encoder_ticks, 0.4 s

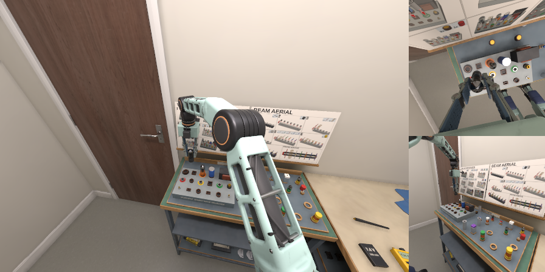R joints -25 46 13 59 -10 76 37, 564 330 223, -1 0 -100, 0 -100 0, 34. Torso joints 378. Base. Camera 7 151 714, 82 15 -55, 18 -98 0
1764,2577,2200,2718,1936,2914,2468,34,378,0,0,2048

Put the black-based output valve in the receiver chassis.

1718,2665,2192,2658,1928,2879,2499,29,378,0,0,2048
